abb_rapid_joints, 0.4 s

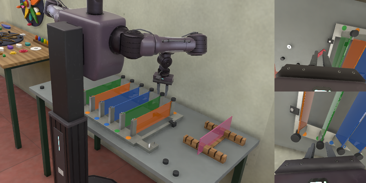R joints 89 31 -110 100 -65 -9 132, 472 -102 130, 11 5 -99, -43 90 0, 35. L joints 108 77 -122 116 -75 -3 -48, 384 358 181, 0 0 -100, 9 -100 0, 16. Torso joints 785. Base. Camera -792 -1054 891, 66 61 -44, 69 -72 6
T_ROB_R: MoveAbsJ [88.7,31.1,-109.7,99.6,-65.2,-9.3,132.1], vmax, fine, tool0;
T_ROB_R: g_MoveTo 35.3;
T_ROB_L: MoveAbsJ [108.2,77.1,-122.4,115.7,-74.8,-2.9,-47.7], vmax, fine, tool0;
T_ROB_L: g_MoveTo 16.0;
Set_torso [784.5];
Set_base [0.0,0.0,0.0];

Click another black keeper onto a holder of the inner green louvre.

T_ROB_R: MoveAbsJ [90.0,26.8,-108.5,93.7,-71.6,-1.7,131.6], vmax, fine, tool0;
T_ROB_L: MoveAbsJ [108.2,77.1,-122.4,115.9,-74.9,-3.0,-47.5], vmax, fine, tool0;
